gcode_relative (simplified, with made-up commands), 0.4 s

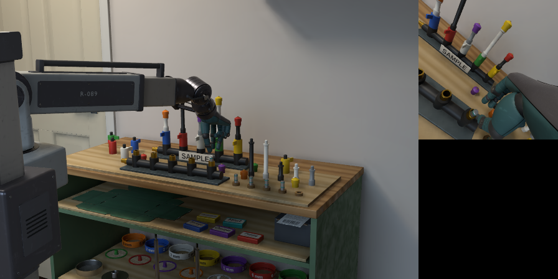R 657 -294 962, 4 0 -100, 98 -17 4, 22, tips 15 29 122, 23 65 123, 6 67 123, -8 29 72, -18 31 63. Base. Camera -946 -863 1384, 92 33 -23, 34 -94 -1

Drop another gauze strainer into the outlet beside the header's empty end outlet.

G91 G1 X-14.0 Y-65.7 Z-13.1 A0.1 B1.1 C0.0 S23.0
M100 (ring) 0.1 1.0 2.5
M100 (little) -0.4 0.9 1.5
